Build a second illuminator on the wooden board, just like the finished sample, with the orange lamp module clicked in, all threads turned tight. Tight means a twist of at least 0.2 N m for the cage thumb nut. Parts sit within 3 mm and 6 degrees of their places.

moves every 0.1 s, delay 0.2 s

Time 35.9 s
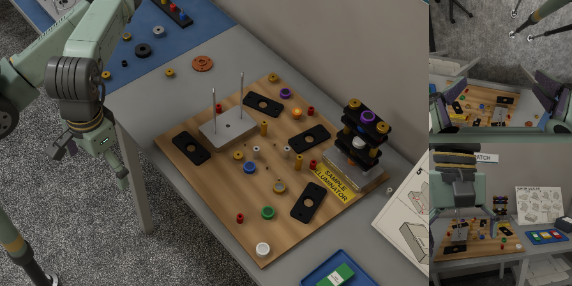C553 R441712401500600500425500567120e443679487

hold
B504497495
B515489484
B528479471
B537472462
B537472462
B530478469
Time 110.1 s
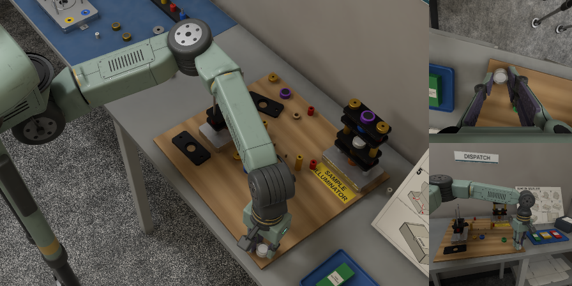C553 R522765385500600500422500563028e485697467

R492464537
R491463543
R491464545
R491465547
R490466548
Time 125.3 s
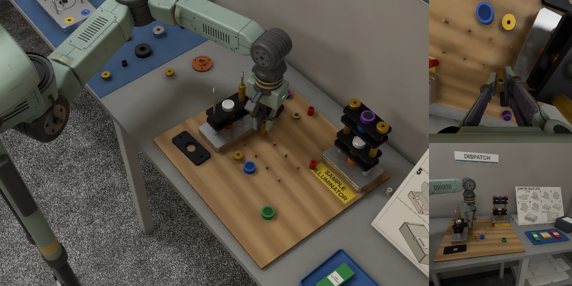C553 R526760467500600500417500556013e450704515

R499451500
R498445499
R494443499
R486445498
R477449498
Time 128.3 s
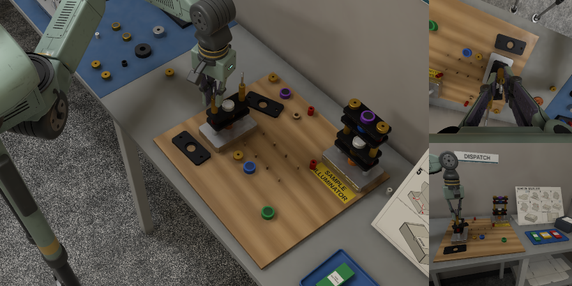C553 R496733463500600500417500555012e429690522

R500502500
hold
hold
hold
hold
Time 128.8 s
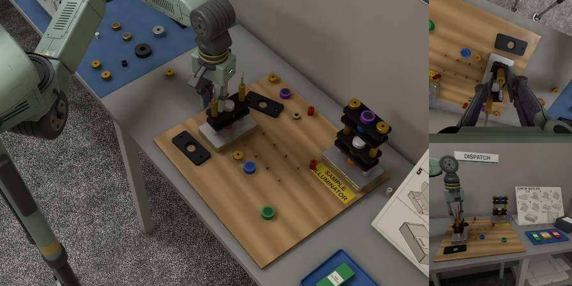C553 R495736463500600500417500555027e429692522

R500491500
R500481500
R500468500
R500460500
R502464501500498500500
R506472505500495500500e500482493
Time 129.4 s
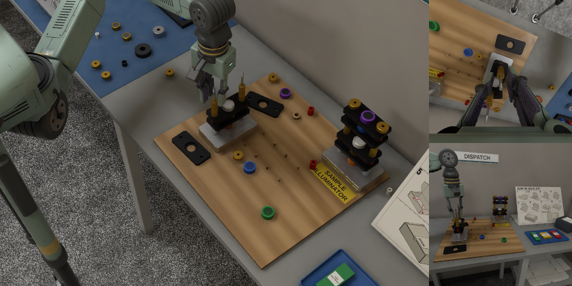C553 R495728463500600500417500555027e429688521

R515475513500488500500
R524474522500481500534
R532477529500474500500
R537483533500469500500
R538494533501466500500
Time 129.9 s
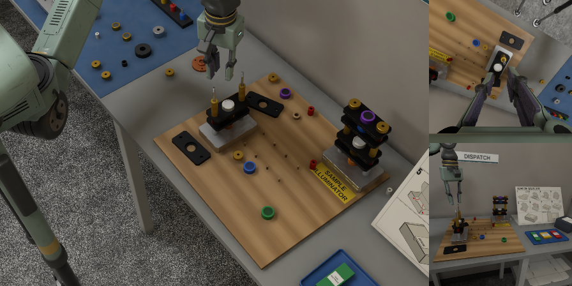C553 R501712468500600500409500542028e430679517

R535506531501464500500
R530519527501463500500
R526529523501463499500
R520537518501464499500
R516544515501463499500
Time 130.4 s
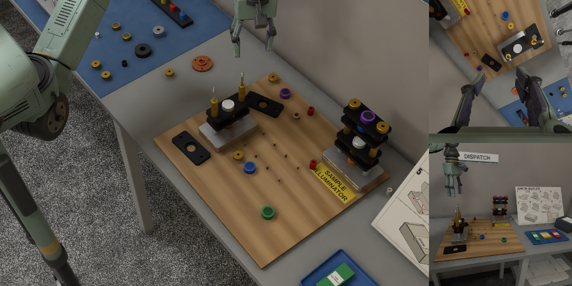C553 R517710483499600500401499490061e437675512

R511550510500465499500
R508553507500467499500
R505555505500471499500
R503555502500476500500
R501554501500485500500
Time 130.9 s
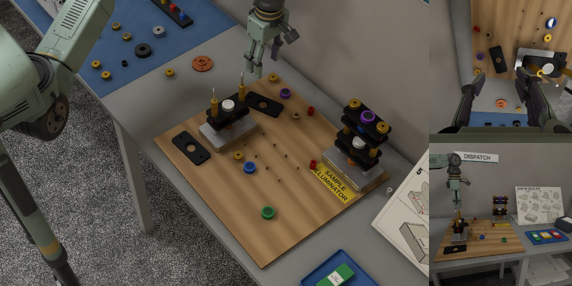C553 R526733491500600500430500429061e440681514

R500551500
R499540500
R500526500
R500513500
hold
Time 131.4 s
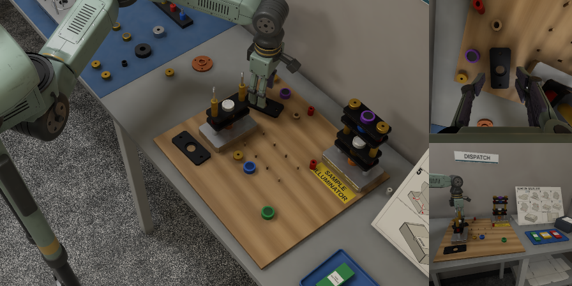C553 R527760491499600500449500414061e441692517

hold
hold
hold
R501503500
R501507500
R501510500
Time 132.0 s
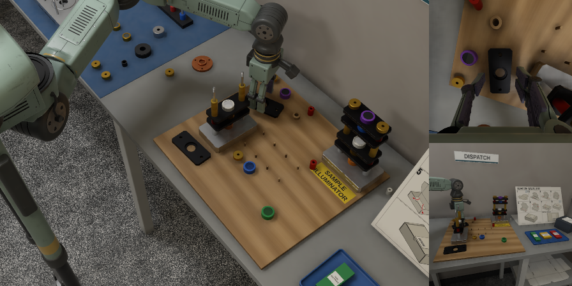C553 R527763491500600500448500414061e441693518

R500510500500500500460
R500507500500500500460
R500503500500500500460
R500501500500500500460
R500501500500500500460
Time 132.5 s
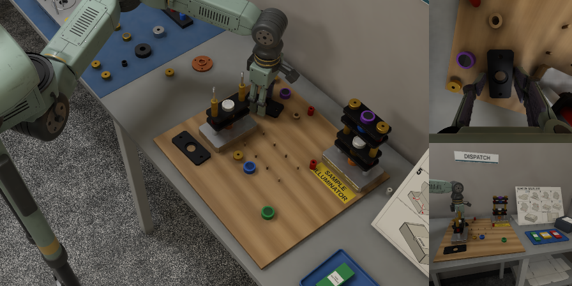C553 R527767491500600500448500414053e442695518

R500501500500500500490
R500501500500500500490
R500501500500500500490
hold
hold
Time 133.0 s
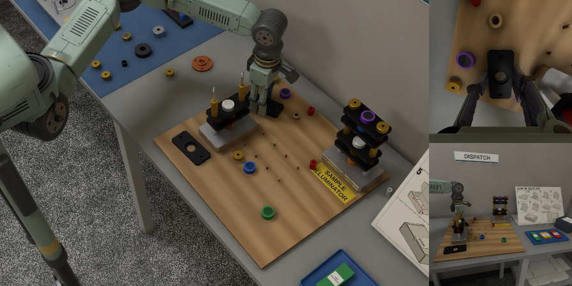C553 R527767491500600500448500414048e442695518

hold
R500492500500498500500
R500482500500496500500
R499466500500492500500
R498454499500488500500
R498448497500484500500e496478494
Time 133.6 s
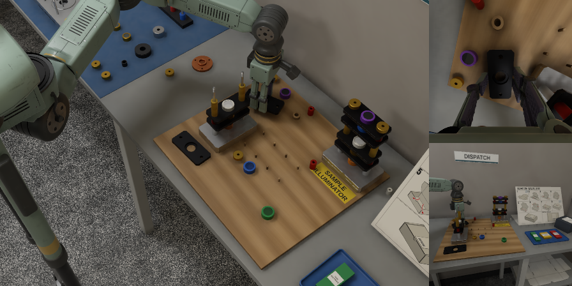C553 R527763491500600500452500412047e441694518

R498448496500482500500e497484495
R496455496500481500500e497484495
R495459496500481500500e497482494
R494461495500481500500e498488496
R494463494500481500500e499492497
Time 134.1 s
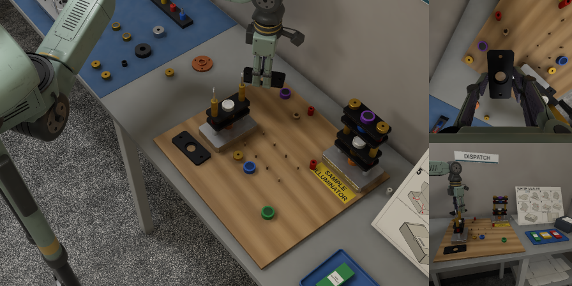C553 R526738490500600500480500402047e439684515

R493467493500481501500e498488495
R491467492500481501500e496483493
R489467490500481500500e497489496
R487467488500481500500e497491497
R483469484500481500500e493487496
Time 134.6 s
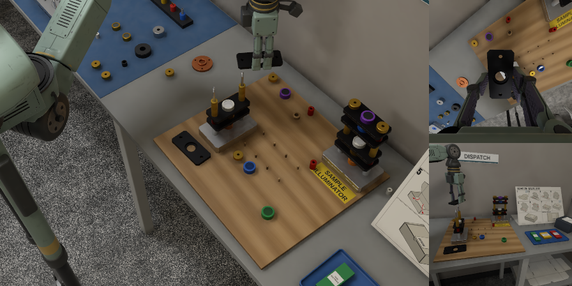C553 R522720486500600500513500401047e437677513

R479473480500481501500e491489498
R476483477500483500500e491496502
R475495476500485500500e489499504
R476511478500487501500
R479522480499488501500
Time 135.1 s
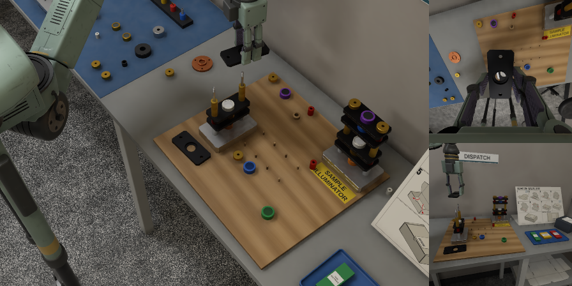C553 R513707478501600501542500409047e433672512

R486525486499491501500e495512510
R492521493499494500500e502520511
R497512497499497500500e503515507
Re501506502
hold
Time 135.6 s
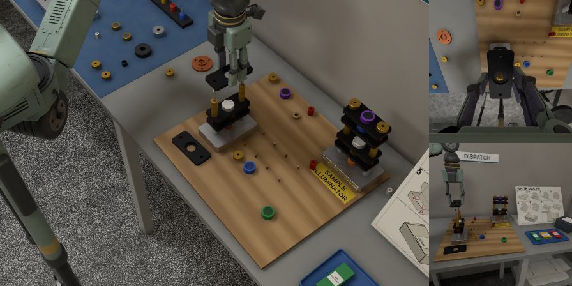C553 R504717469500600500559500419047e430676516

hold
R500501501501500500500
R499503501
R499506500
R500509500
R500510500
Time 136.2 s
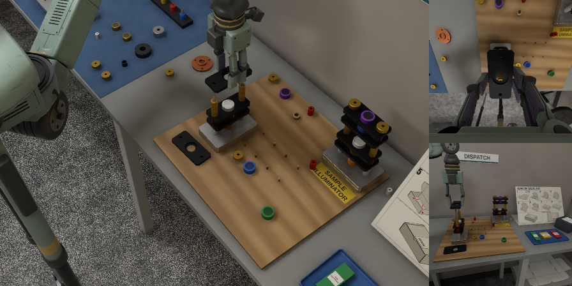C553 R504717469500600501559500419047e430677516

R500510500
R500515500
R500520500
R500519500
R500514500
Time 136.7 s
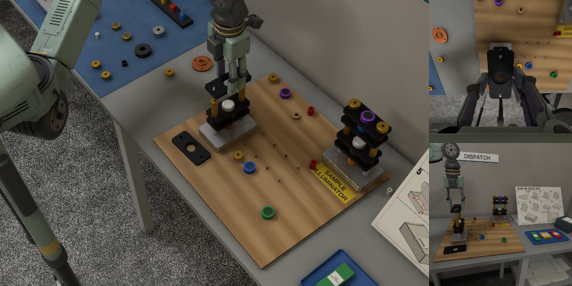C553 R504723469500600501559501419047e429680517

R500508500
R500505500500500500511
R500502500
hold
hold
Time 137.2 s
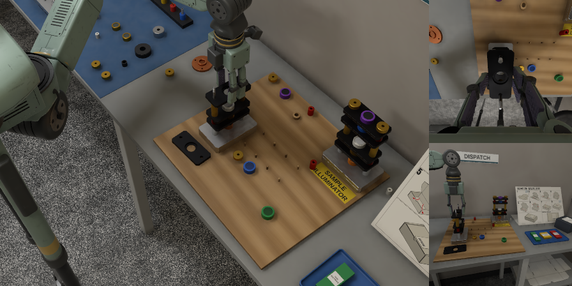C553 R504730469500600501559500419049e429682519

hold
hold
R500492500
R500484499
R502480496500501500500
R504483491500503500500
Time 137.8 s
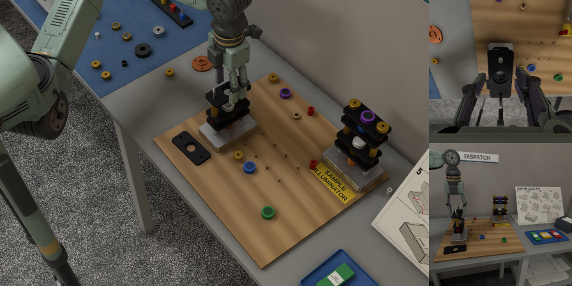C553 R504728469500600501559500419059e429682519

R510488477500506500500e520496490
R515496465500509500484
R519508457500514500500
R518520457500517500500
R515531464500518500500
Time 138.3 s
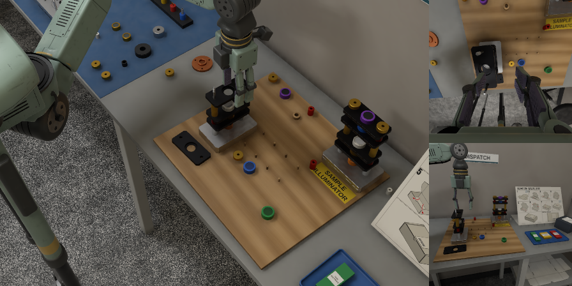C553 R508722459500600500550500414056e437679514

R513539471500518500500
R509545478500519500500
R507549483499518499500
R504551489499516499500
R503550493499513500500
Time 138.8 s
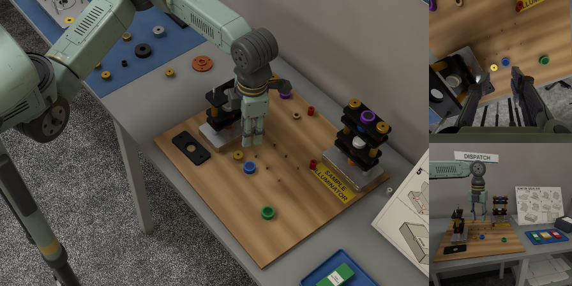C553 R515741443499600501520501402043e453686508

R501540497500510500500e506525503
R501526499500506500500
R500512500
R500504500
R500500500500500499500
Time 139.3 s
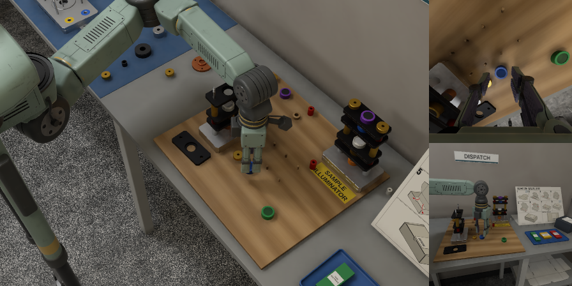C553 R516761440499600501502501400043e457698508

hold
hold
R500504500
R500509499
R500512499
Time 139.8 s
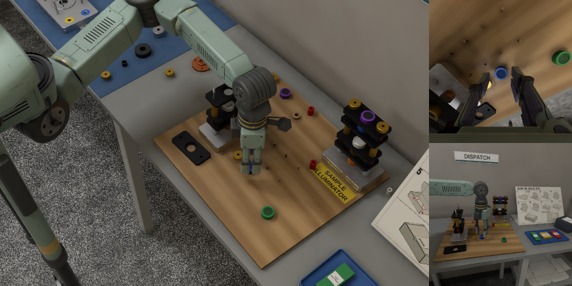C553 R516761440500600501502501400043e457699508

R500511500500500500460
R500507500500500500460
R500503500500500500460
R500501500500500500461
R500500500
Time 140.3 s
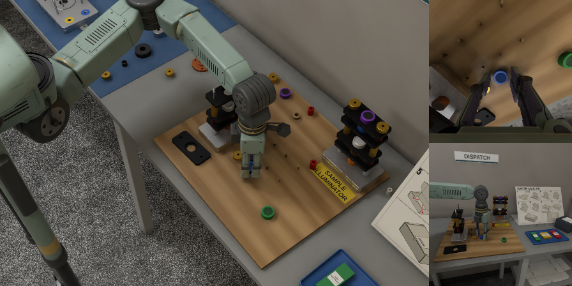C553 R516766440500600501502501400036e458701508

hold
hold
hold
hold
R500492500
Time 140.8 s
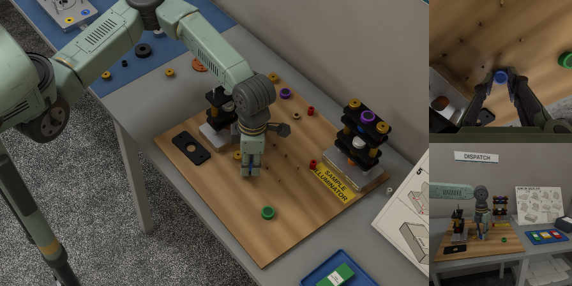C553 R516766440500600501502501400028e458701508

R500481501
R499465503
R498455505
R496449509
R494447514
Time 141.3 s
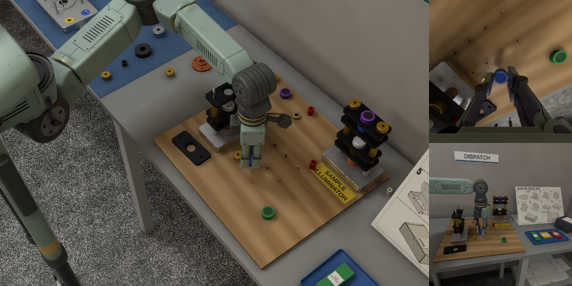C553 R516756441501600500502500400028e457697508

R491449520
R490451525
R488455529
R486459534
R483466538e472494513
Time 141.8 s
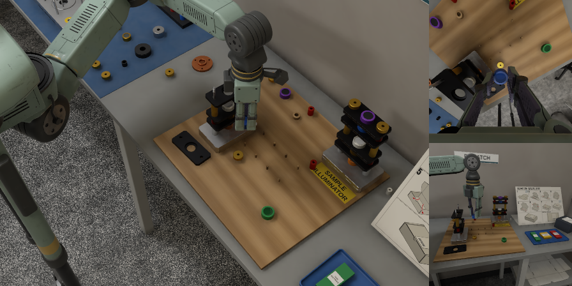C553 R512730450501600500502500400028e448686510

R483473540
R487484533
R491492524
R495498511
R498500504
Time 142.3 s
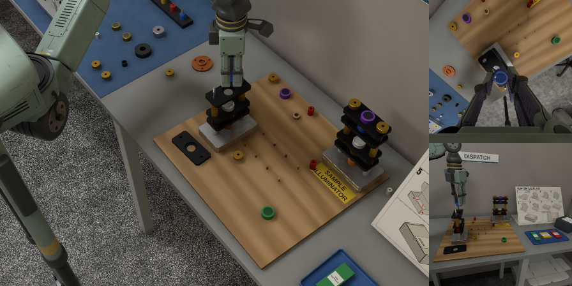C553 R505716468501600500502500400028e435682517

R500500500500500500500
R500500500
R500502500
R500510500
R500519500
R500525500
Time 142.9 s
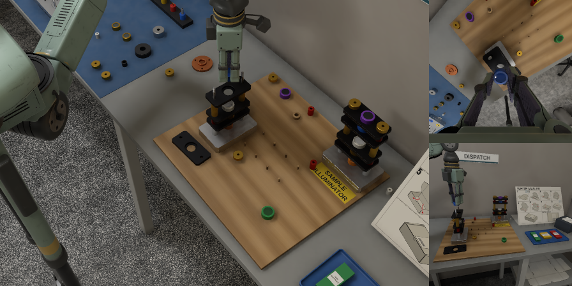C553 R504716469500600500502500400028e432682518

R500527500
R500521500
R500513500
hold
R500502500
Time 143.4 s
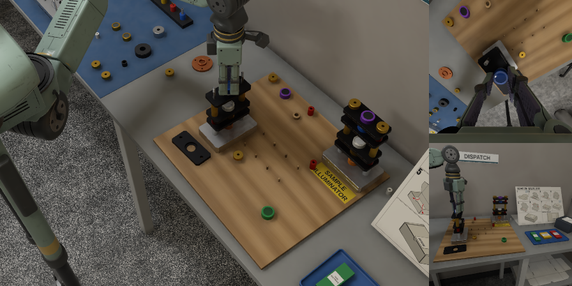C553 R504727469500600500502500400028e432687520

hold
R500501500
R500501500500500500513
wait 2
R500499500
hold
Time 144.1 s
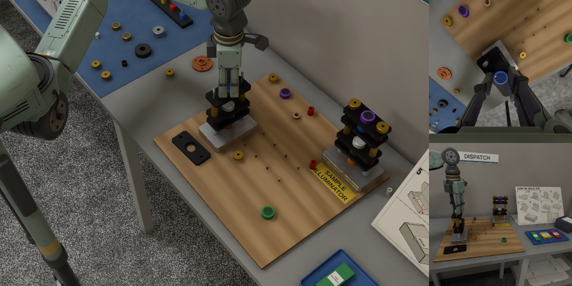C553 R504728469500600500502500400032e432688520

hold
hold
hold
R500491500
R500481500
R500470499
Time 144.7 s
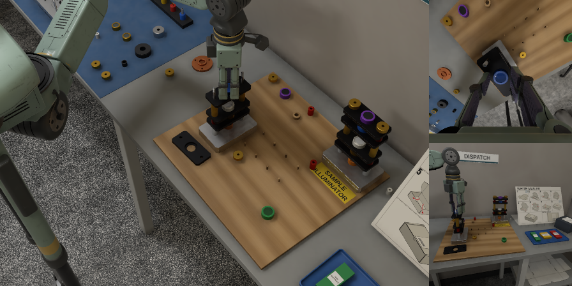C553 R504728469500600500502500400041e432688520

R500467500
R503473501
R509483503
R524498506
R538509510500500500488
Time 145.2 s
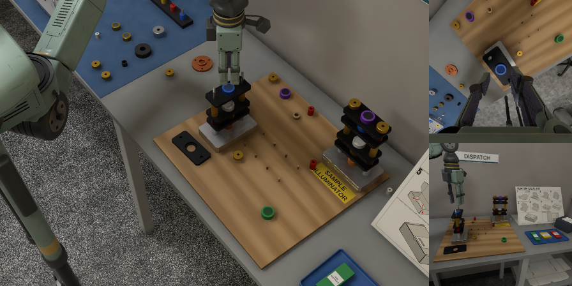C553 R504715470501600500502500400041e432682517

R548518512
R552523513
R552527513
R550530513
R549534513
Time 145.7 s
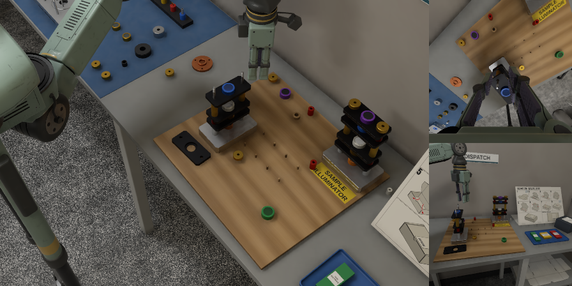C553 R523719474500600500502500400029e445684512

R546537512
R543541511
R539545510
R532550509
R524551507
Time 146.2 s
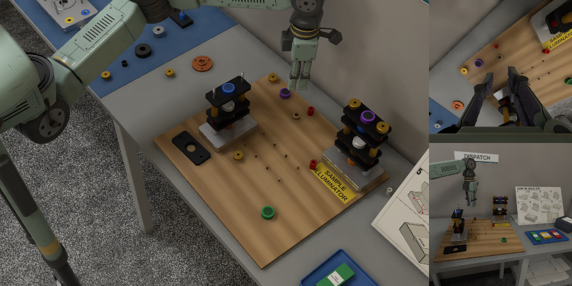C553 R547737481499600500502500400029e461693503

R514542504
R507530501
R502515501
hold
hold
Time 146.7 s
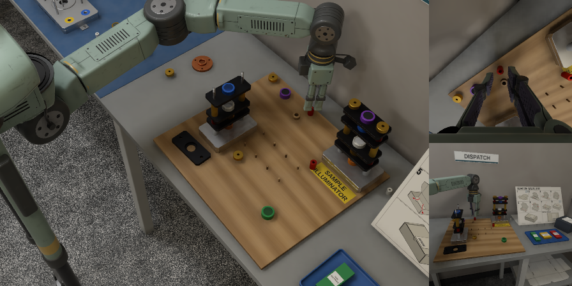C553 R558758484500600500502500400029e469704498

hold
R501505500
R501510500
R501513500
R501512500500500500471
